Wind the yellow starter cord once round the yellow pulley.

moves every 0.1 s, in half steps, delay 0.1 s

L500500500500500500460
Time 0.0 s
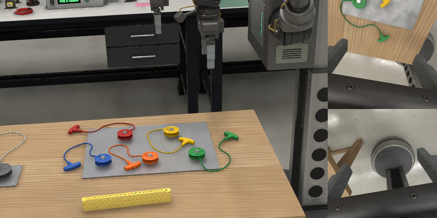C526 R487657747500600500494500600110e535575796 L525646629500600500494500600110e588573631

L498504501500514500460
L494510500500536500460
L489520501500560500460
L483526501500580500460
L481532503500592500462
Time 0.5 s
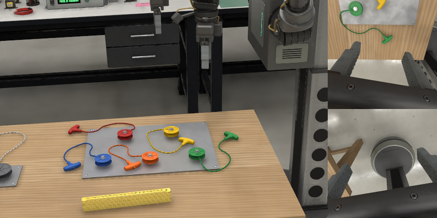C526 R487657747500600500494500600110e535575796 L523649629500600500531500595066e586574631

L481534503500596500500
L482536503500596500500e480516488
L482538503500596500500e478520483
L481540501499596502500e479518486
L481542501499596502500e478524483
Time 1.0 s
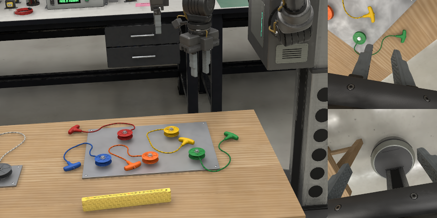C526 R487657747500600500494500600110e535575796 L518657629501600500587499549032e582576629

L481542503500596500500e475526485
L481544503500596500500
L481546503500596500500
L483548501500596500500
L482548503500596500500e475526487
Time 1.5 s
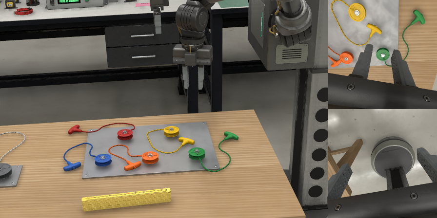C526 R486657747500600500494500600110e535575796 L513670630501600500591499459032e574581627

L483550501499596502500e474530482
L481554501501596502500
L481556501502596501500
L481556503500596500500
L482556503500596500500
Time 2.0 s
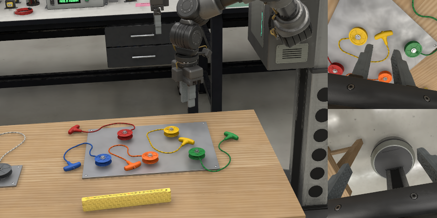C526 R487657747500600500494500600110e535575796 L509682630500600500539500408032e568586625

L481558503499596502500e467534491
L481562503499596502500e468538489
L484558500499586502500
L487546501500570500500
L491530502500548500500
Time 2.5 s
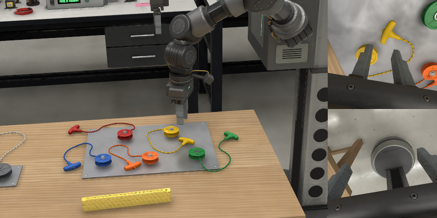C526 R486657747500600500494500600110e535575796 L504698630500600500457500410032e557593626

hold
L499502502
hold
hold
L499524498
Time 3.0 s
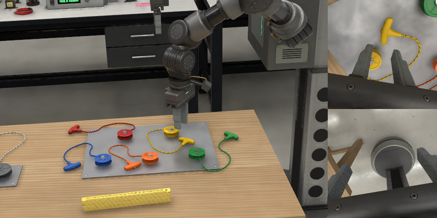C526 R487657747500600500494500600110e535575796 L504700630500600500449500414032e556594626

L495548496
L497560495
L497550497
L500536500
L501524502
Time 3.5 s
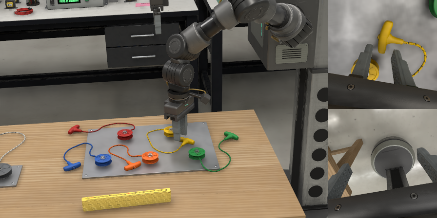C526 R486657747500600500494500600110e535575796 L503711630500600500449500414032e551601625

L501512502
L500504500
hold
L500500500500500500468
hold
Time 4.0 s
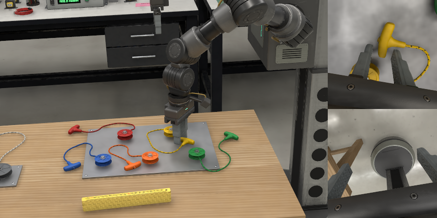C526 R486657747500600500494500600110e535575796 L503713630500600500449500414032e551602624

hold
hold
hold
hold
hold
hold
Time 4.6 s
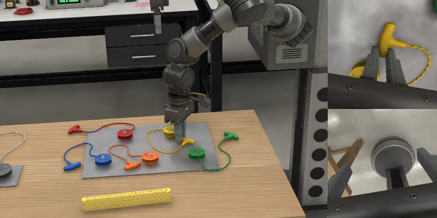C526 R486657747500600500494500600110e535575796 L503713630500600500449500414013e551602624

L502474501
L504446495
L506422477494502498500
L513414454489504495500e535464501
L521418433488504492500e534472497
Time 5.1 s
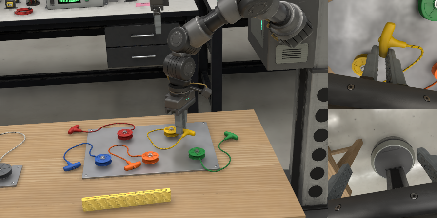C526 R487657747500600500494500600110e535575796 L504702627501600498448498415013e555597625

L529434417488502490500
L533460403488502490500
L537484398487502488500
L546508401487502486500
L554526411489502487500
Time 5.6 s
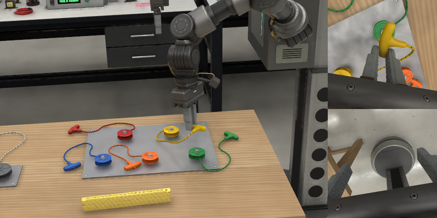C526 R487657747500600500494500600110e535575796 L512690605509599488446494416013e561592625

L557534431493502488500
L549530451494500490500
L530518475498500493500
hold
hold
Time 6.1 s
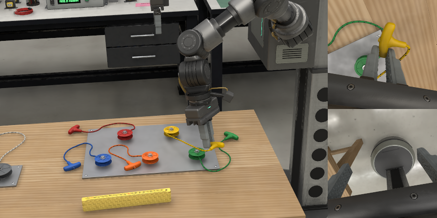C526 R487657747500600500494500600110e535575796 L523697592517597484445496417013e562595621

hold
hold
hold
hold
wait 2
L526500518499488496500
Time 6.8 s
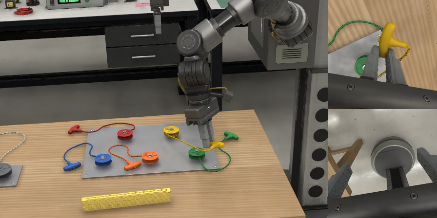C526 R486657747500600500494500600110e535575796 L523697592517597483445496417013e562595622

L553500540501474490500
L579500568500460484500
L588500585501452482500
L587500603502448480500
L575502612504450478500
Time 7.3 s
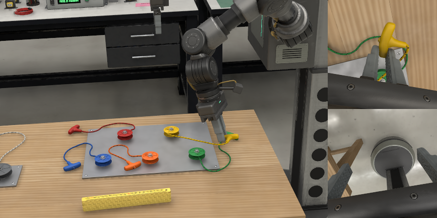C526 R487657747500600500494500600110e535575796 L536697603529595489466499406013e566594621

L560502621504452478500
L546504627505452481500
L530504631505454481500
L514502635507454481500
L498502634507454481500
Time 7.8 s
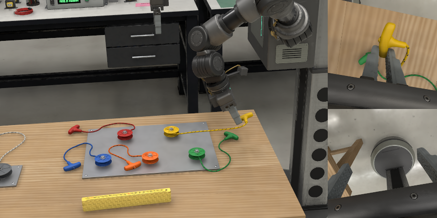C526 R487657747500600500494500600110e535575796 L550698637546588509510504401013e564596620

L481500634507452481500
L463498631506454485500
L448496627503456490500
L434494617500460500500
L420492608496460507500
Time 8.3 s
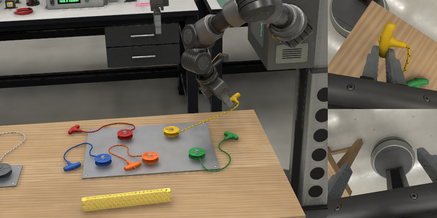C526 R486657747500600500494500600110e535575796 L542698668549582530547504412013e554601623

L407490596494458515500
L393490584493456517500e467510520
L381488571495454519500
L374488558495452519500
L366488541495450519500
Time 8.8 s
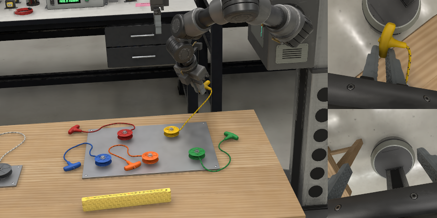C526 R487657747500600500494500600110e535575796 L517696689526589538575506434013e545602629

L364490524497448518500
L362492505499446518500
L362494488499446518500
L363494470499444518500e480524505
L369496455501444519500
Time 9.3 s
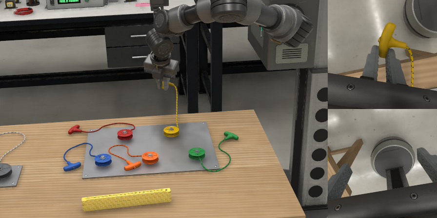C526 R486657747500600500494500600110e535575796 L487694692499591541593515468013e539604633

L376496438501444519500
L385494422501444517500
L397494407500444516500
L409496396498444514500
L425498383497446512500
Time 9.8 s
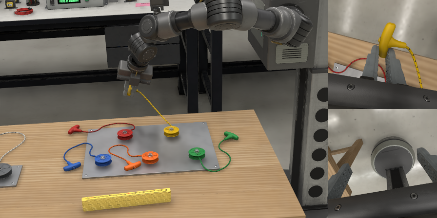C526 R486657747500600500494500600110e535575796 L456693673466589531594529518013e537611632

L437498376498448508500
L454498369496448505500
L471500367496450501500
L490502364497452497500
L505504364498452493500
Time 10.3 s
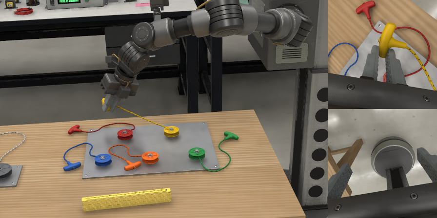C526 R486657747500600500494500600110e535575796 L444692645454588513579534552013e537613630

L522506369498454491500
L537506373499454487500
L556506383502456486500
L571506387504456485500e525512472
L584508399507458483500e532512467
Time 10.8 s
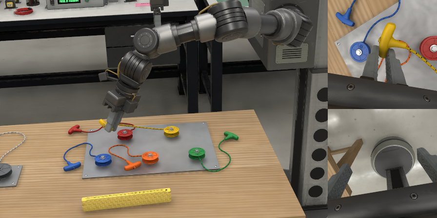C526 R486657747500600500494500600110e535575796 L453694611461592495553527581013e541616625

L596510408509458482500e538506467
L606508424511460482500
L615508439512460480500
L621514455512462478500
L621522467514462479500
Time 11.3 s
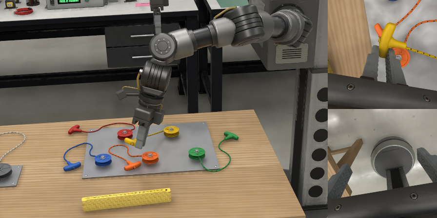C526 R486657747500600500494500600110e535575796 L476696592476597493527514595013e551617617

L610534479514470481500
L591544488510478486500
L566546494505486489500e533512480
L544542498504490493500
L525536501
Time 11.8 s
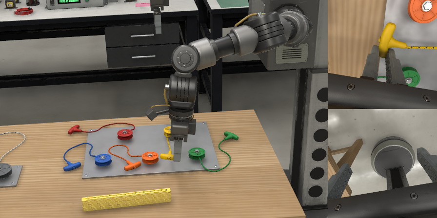C526 R487657747500600500494500600110e535575796 L501706587491600498504503600013e564620609

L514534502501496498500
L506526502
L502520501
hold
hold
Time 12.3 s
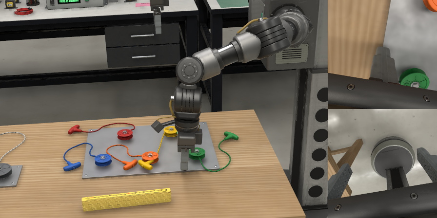C526 R487657747500600500494500600110e535575796 L504713587493600498501502600000e564623608

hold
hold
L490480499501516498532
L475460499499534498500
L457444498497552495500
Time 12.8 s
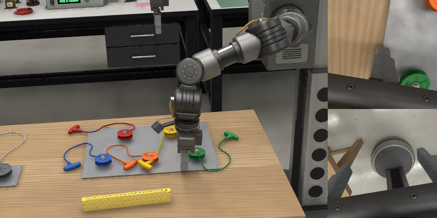C526 R487657747500600500494500600110e535575796 L504712587493600499505501600000e564622608

L447442498498564493500
L433454496498572493500
L426472496498572493500
L435490496500562494500
L445496497499550496500
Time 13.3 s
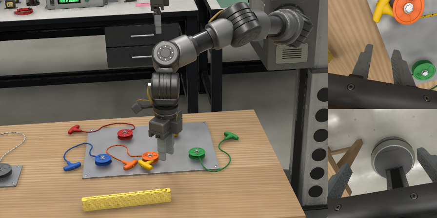C526 R487657747500600500494500600110e535575796 L488700586498600500560501580032e539619626

L469500498499528498500
hold
hold
hold
hold
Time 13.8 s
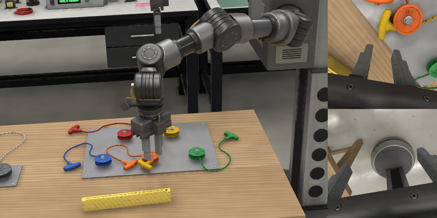C526 R487657747500600500494500600110e535575796 L482700585500600500573500568032e533622630

L488516505e502494501
L481534507e499494504
L486544506e499496502
L493544502e500500500
L498538499499498502500e499496502
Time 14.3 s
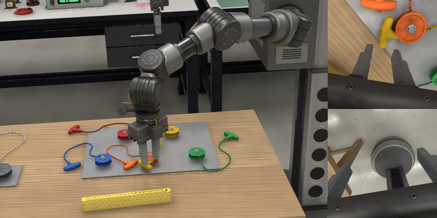C526 R486657747500600500494500600110e535575796 L480705586500600500573500568032e533622631

L502528501e499494504
L503512503
hold
hold
L500500500500500500468
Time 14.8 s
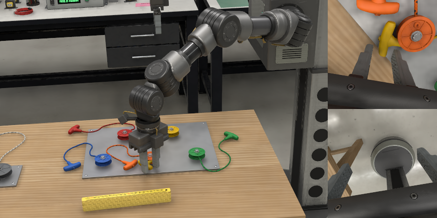C526 R486657747500600500494500600110e535575796 L480711586500600500573500569032e533621632

hold
hold
hold
hold
hold
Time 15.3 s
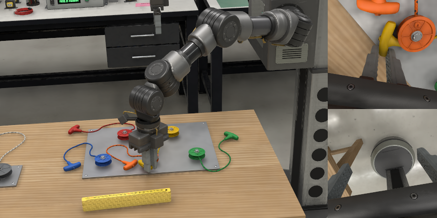C526 R486657747500600500494500600110e535575796 L480711586500600500572500569013e533621632

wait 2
L509498498500490500500
L520498495500478500500
L533498493500466500500
L546498492501456498500
L555498495501450498500
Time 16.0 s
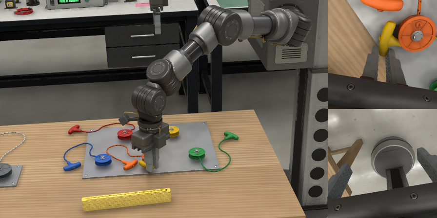C526 R486657747500600500494500600110e535575796 L482711586499600500563501578013e535619630

L556496499500446500500
L559496504500446500500
L559498506500446500500e541464480
L554502507501454498500
L546504507501464498500
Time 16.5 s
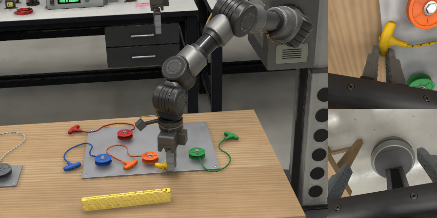C526 R486657747500600500494500600110e535575796 L498711586500600499518501598013e546608624

L529506506500476500500
L519508505500484500500
L510508503
L504506501
L502504501500498500500
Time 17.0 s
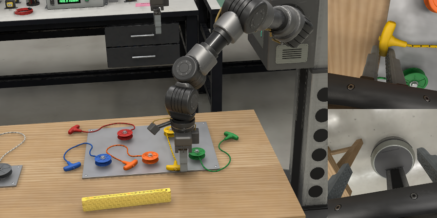C526 R486657747500600500494500600110e535575796 L504712587500600500502500600013e550607622

hold
L502500501500500500500
L500500500
hold
L500500500500500500515
hold
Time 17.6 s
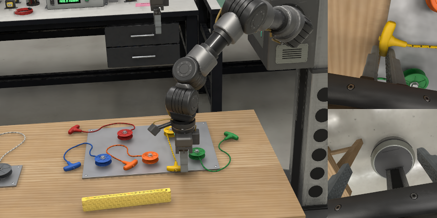C526 R487657747500600500494500600110e535575796 L504713587500600500501500600013e550608622

hold
hold
L500490500
L500474500
L501448504
